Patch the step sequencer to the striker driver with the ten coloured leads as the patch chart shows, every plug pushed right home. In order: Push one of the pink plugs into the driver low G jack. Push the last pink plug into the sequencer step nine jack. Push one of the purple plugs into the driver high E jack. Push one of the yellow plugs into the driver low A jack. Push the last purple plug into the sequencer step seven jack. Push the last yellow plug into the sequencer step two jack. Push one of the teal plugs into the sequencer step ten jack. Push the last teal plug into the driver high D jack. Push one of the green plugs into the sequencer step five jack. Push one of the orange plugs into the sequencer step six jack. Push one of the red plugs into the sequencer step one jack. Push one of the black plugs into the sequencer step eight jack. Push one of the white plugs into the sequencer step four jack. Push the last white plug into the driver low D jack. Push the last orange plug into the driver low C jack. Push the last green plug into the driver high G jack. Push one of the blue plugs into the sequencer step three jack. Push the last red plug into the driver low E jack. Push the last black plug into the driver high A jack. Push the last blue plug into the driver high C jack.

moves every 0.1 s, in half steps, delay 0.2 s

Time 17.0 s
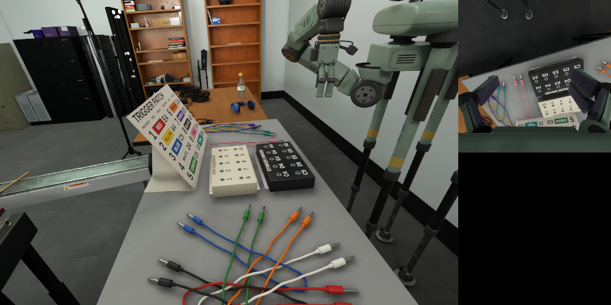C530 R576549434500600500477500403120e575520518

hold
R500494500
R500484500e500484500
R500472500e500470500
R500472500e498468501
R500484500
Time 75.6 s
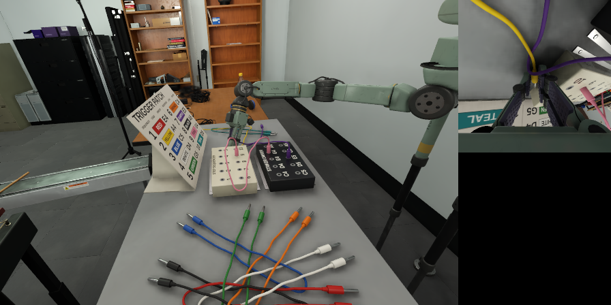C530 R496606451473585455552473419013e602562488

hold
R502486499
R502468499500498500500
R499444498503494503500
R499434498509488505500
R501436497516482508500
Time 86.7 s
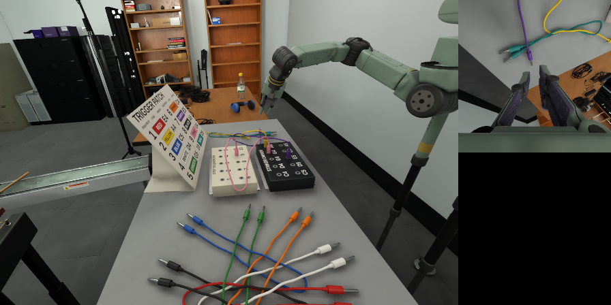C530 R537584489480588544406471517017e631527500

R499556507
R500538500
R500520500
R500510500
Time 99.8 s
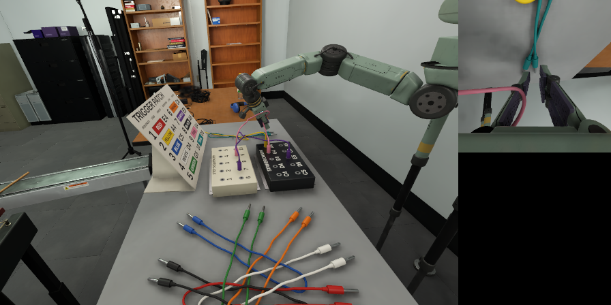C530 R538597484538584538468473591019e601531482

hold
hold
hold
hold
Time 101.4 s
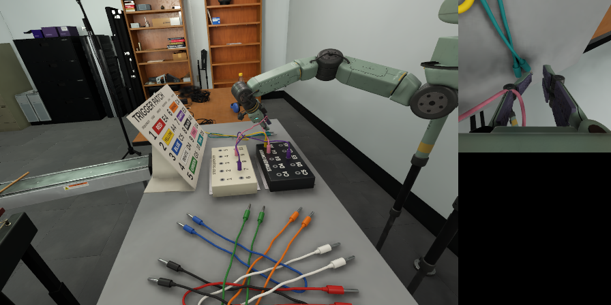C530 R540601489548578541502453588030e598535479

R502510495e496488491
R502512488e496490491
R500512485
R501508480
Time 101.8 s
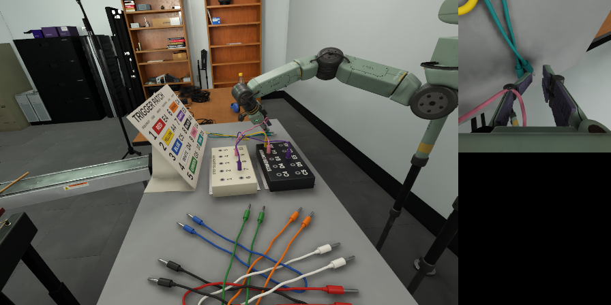C530 R540602488548577541502452588029e597533478

R500506478500500500500
R499502477
R498488486496494500500
R498476496490486502485
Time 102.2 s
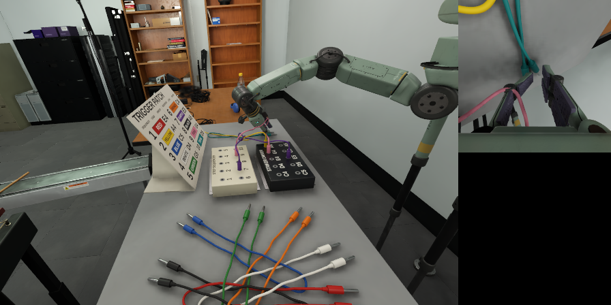C530 R540603485548577542502452588028e596533477

R499474503486478503500
R499480503484474502500
R498488501483472500500
R497490503483472500500
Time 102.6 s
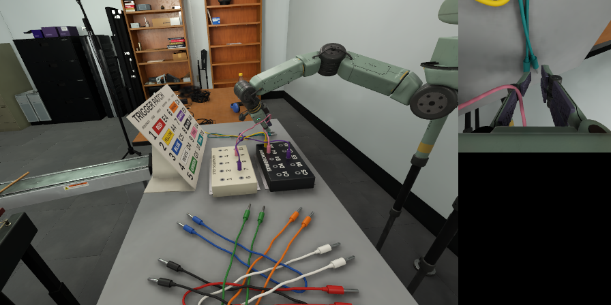C530 R540599484543580541492458590020e599530478

R497492503483472500500
R497494503483474500500
R495498504487480501500
R494498502492486501500
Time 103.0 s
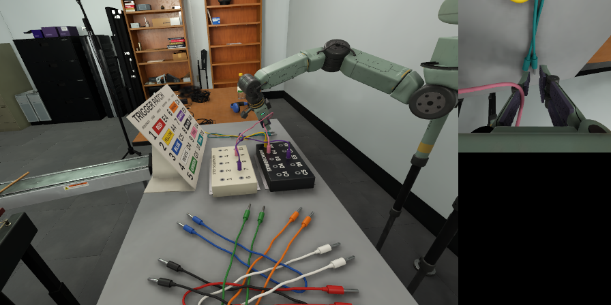C530 R539597485533586539472470591017e605526483

hold
hold
hold
hold
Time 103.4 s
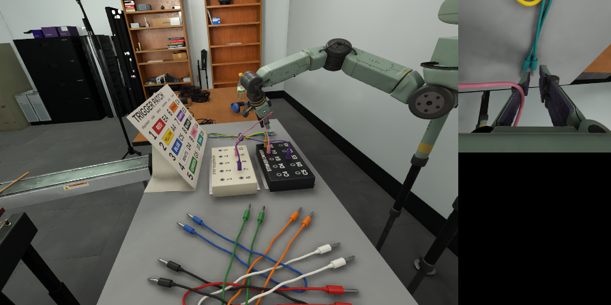C530 R539597485531587537467473590017e606526484

hold
R495490489496500502540
R490478476492502501540
R483462464483504505540
R481456458473506509536
R478450455465508510500
R476452456465508510500
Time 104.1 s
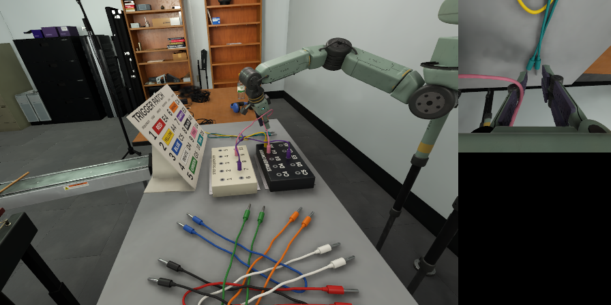C530 R537593481530590532468478592031e605525483

R473452455465508510500
R472452457465506510500
R473450459465506510500
R473450461465508510500
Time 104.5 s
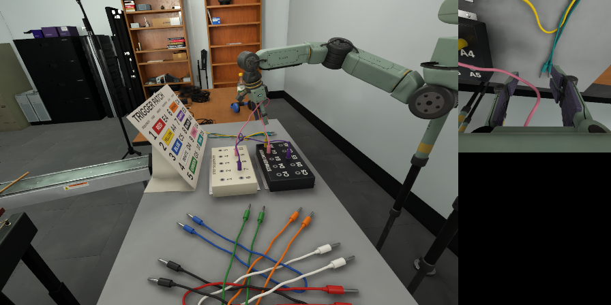C530 R531583472523597508474498597059e606525483

R477450464466508512500
R479448470466508512500
R482446477467508509500
R485448480469506508500
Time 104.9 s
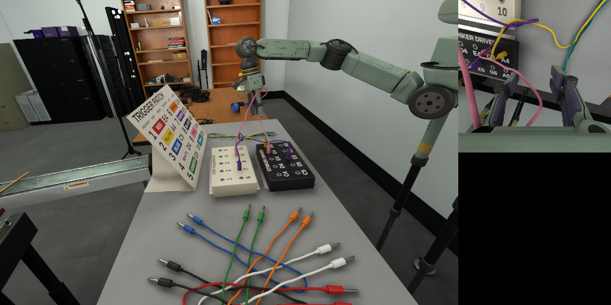C530 R526572464515597483478520596059e605526483

R490454485479504506500
R495462493491502504500
R498478496
R499492498
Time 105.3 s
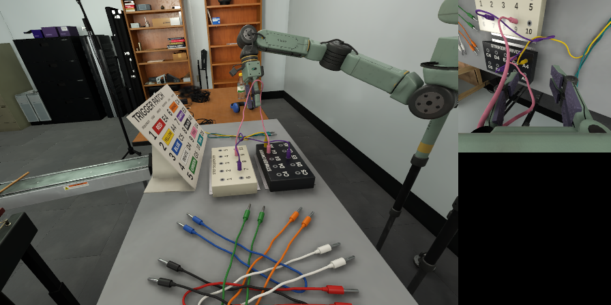C530 R523561460508593463481538591059e605526483

hold
hold
hold
B503498500
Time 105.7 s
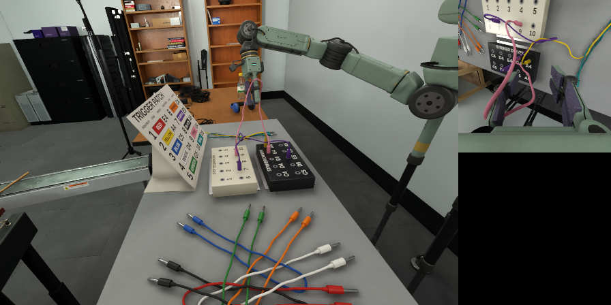C530 R522559459507592463480538590059e605526483

B510492500
B519484500
B530475500
B538468500
B544464500
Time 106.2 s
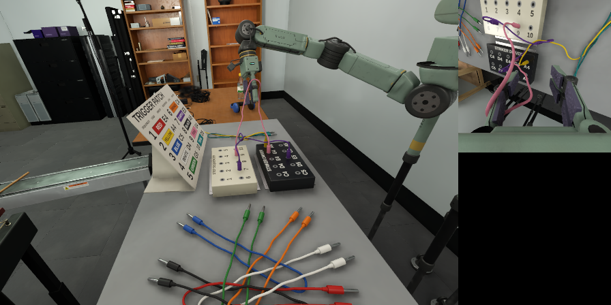C530 R518559464507593463480538590059e600526490

B548461500
B549460500
B546462500
B540467500
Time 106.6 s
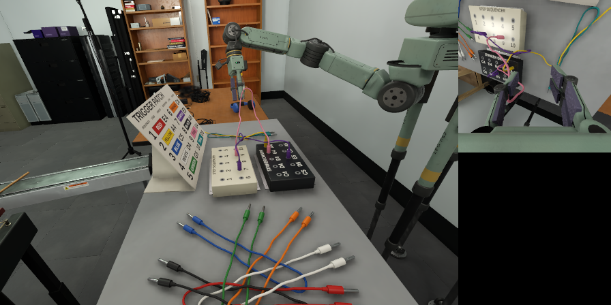C530 R506559481507593463480538590059e589526504

B534472500
B525479500
B515488500
R502498499500500500500
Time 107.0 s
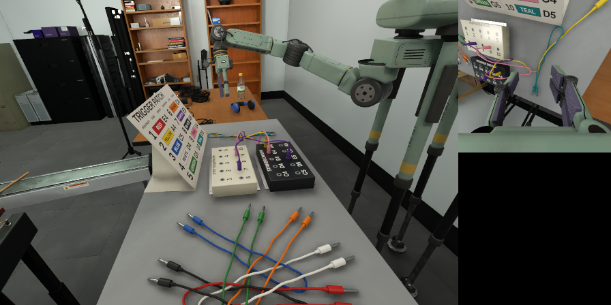C530 R492559499508592463481538590059e575526522

hold
hold
hold
hold
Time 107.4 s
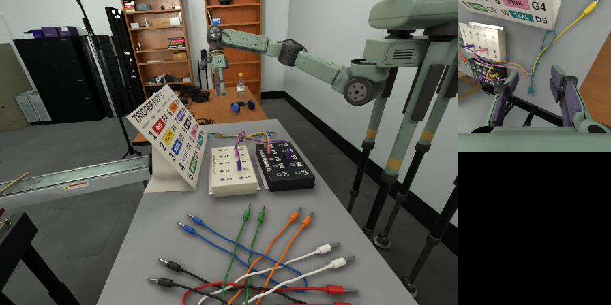C530 R489559502508592462480538590059e572526526

hold
hold
hold
hold
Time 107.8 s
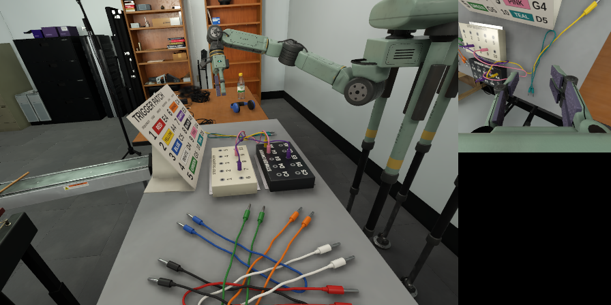C530 R489559502508592462481538590059e572526526

hold
R500492500503488503460
R497482499509474507460
R493480499514460514460
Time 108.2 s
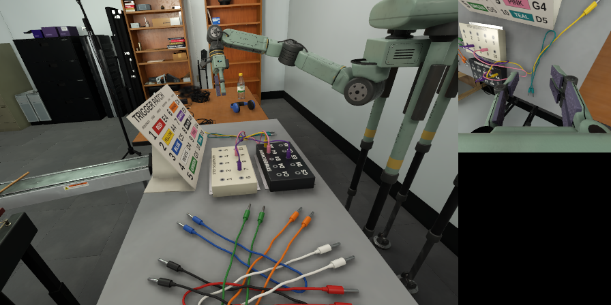C530 R489559502508592463480538590059e572526526

R488486498518450517500
R484492502518444518500
R480494504520444518500
R475500508520444518500
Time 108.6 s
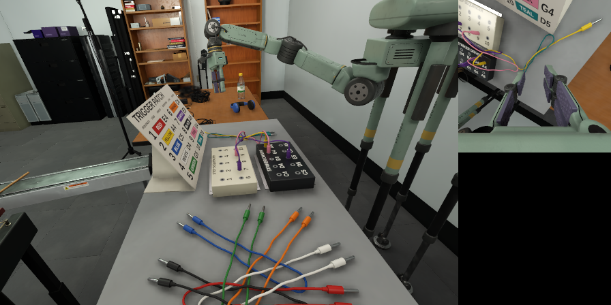C530 R488555502508596475450526583031e569523522

R469504508520444518500
R463512511520442518500
R460516512520444518500
R457522515518444518500
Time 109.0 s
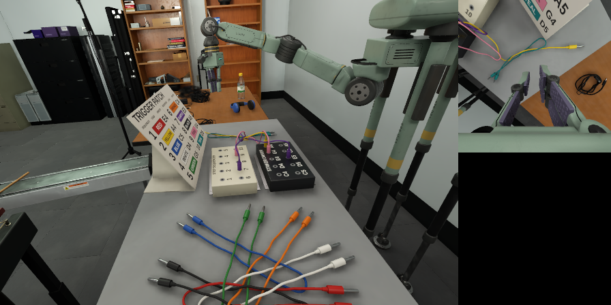C530 R481556504502600493416505554018e566521516

R455526516518444518500
R453532517519444520500
R451536518521444520500
R452542520521444520500
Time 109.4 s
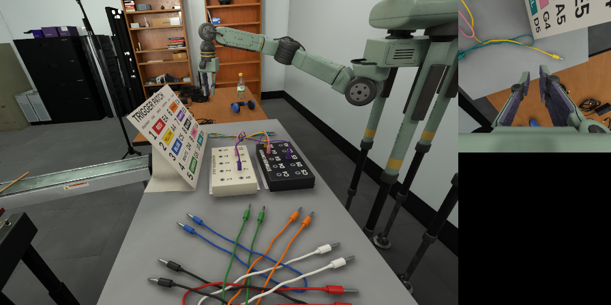C530 R473560507492600504403491522018e565523516

R454546519518442518500
R460550518518444518500
R464552517519444520500
R469554515519444520500
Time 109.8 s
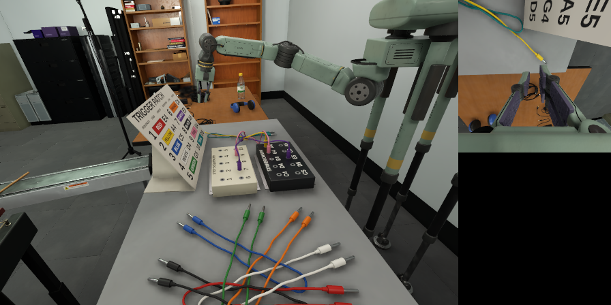C530 R464569512476596512404479480018e565527519

R474558515518442518500
R479560513518444518500
R483562511518448518500
R488568507515456516500
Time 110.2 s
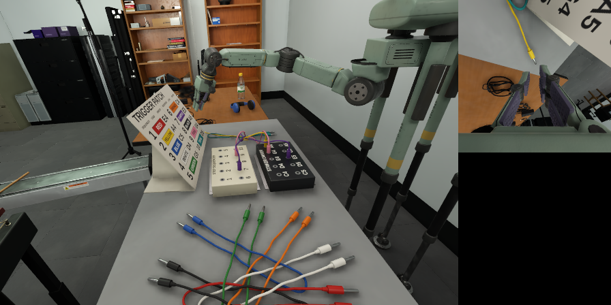C530 R457582515457590511427473437018e571535529

R493568505508470510500
R496554502504486505500
R501536502
R500516500
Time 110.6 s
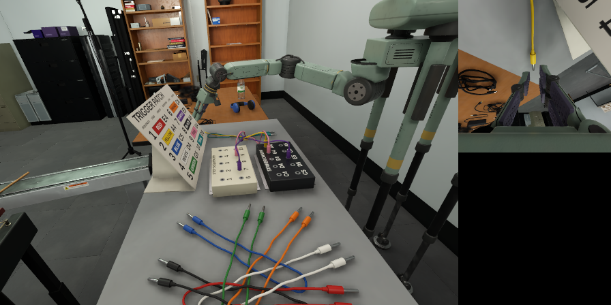C530 R455594516449586507445474421018e574542533

R500508500
hold
hold
hold
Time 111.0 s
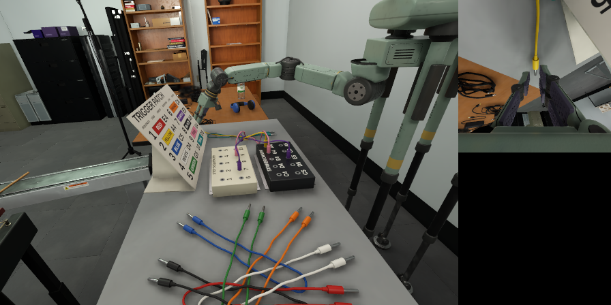C530 R455597516449585507445474421018e574544534

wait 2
R498514496
R497526493500498500500
R496534491
R495528493
R496524495
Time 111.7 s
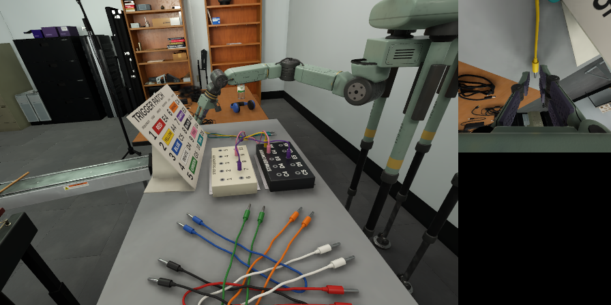C530 R455601515448585507446474420018e574546534

R497518497
R499512498
R500506500
R500504500
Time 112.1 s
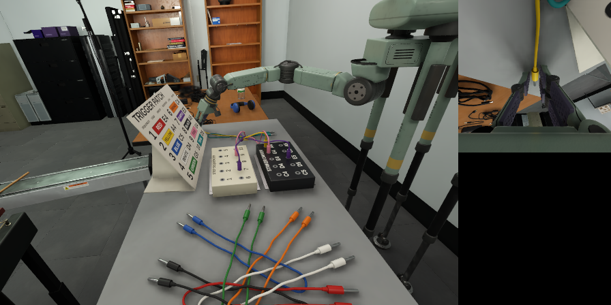C530 R454605514449585507446474420018e573548533

R500502500500500500482
hold
hold
hold
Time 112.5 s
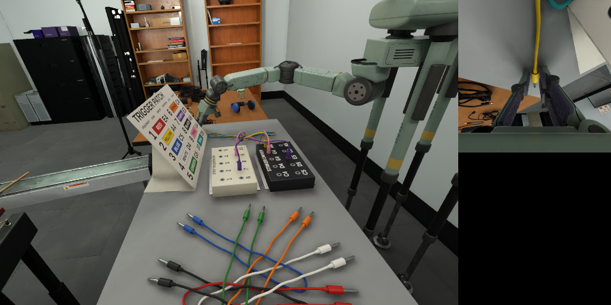C530 R454606514448585507446474420016e573548533

hold
hold
hold
hold
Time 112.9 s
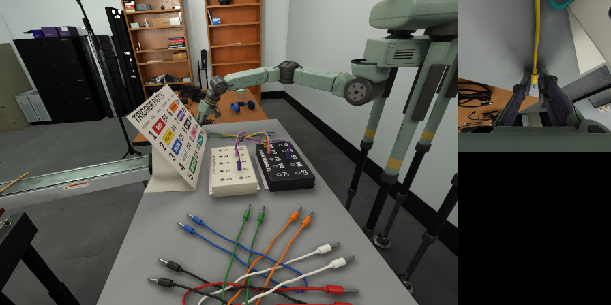C530 R454606514448585507446474420013e573549533

R500486500
R500468500
R500438500
R500416500
R500406500
R499414498
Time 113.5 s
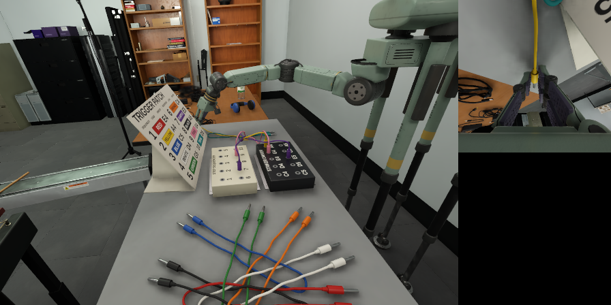C530 R454600514448585507446474420013e573546533

R499448498
R498480501
hold
hold
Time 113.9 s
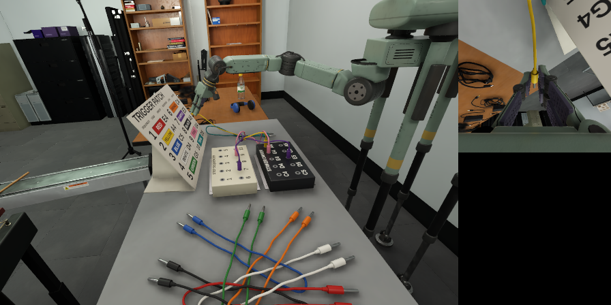C530 R454583514448585507446474420013e573538532

hold
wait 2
B496499500
B487496500
R502498499 B472492500
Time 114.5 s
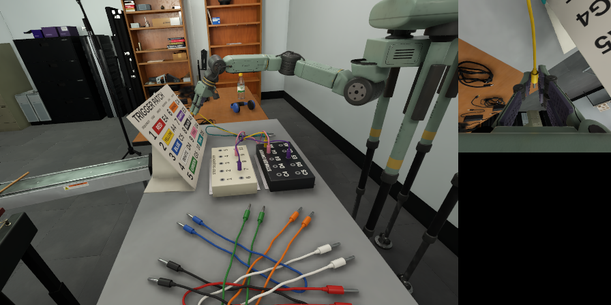C530 R454583514448585507446474420013e573538531

B458488500
B448485500
B442482500
B441482499
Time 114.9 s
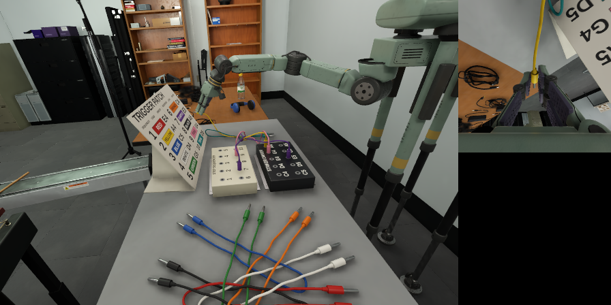C530 R464584514449586507446474420013e583538532

B443483499
B450485500
R499502498500500500500 B460488500
B474492500
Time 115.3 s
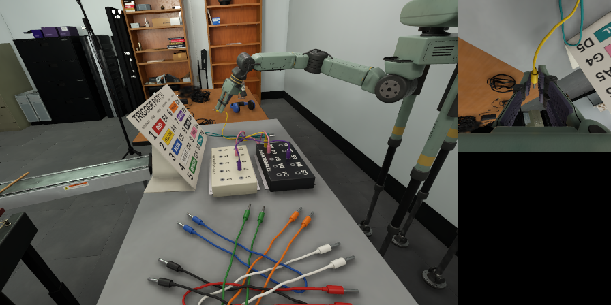C530 R489583517448585507446474420013e608538534

B488496500
hold
hold
hold
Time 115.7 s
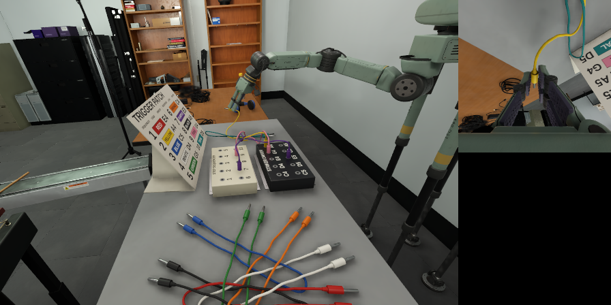C530 R503583517448585507446473420013e622538535

hold
hold
hold
hold
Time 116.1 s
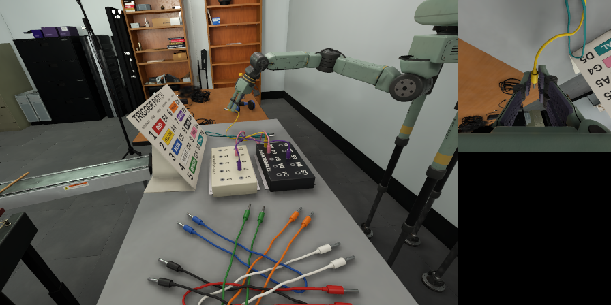C530 R502583517448585507446474420013e621538535

R500494500496504500500
R499488498492508501500
R500484496486514502500
R501484491479518502500
R499486487476522503500
